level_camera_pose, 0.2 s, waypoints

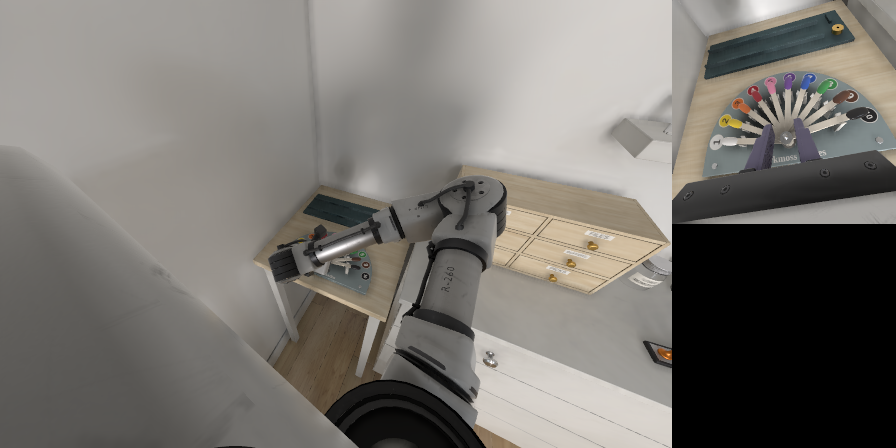R -40 549 430, 29 69 66, 91 0 -41, 28. Camera 1418, 0 70 72, 100 0 0
R490637358529569566591500459028

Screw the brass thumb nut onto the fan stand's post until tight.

R496635361527574562592500461028
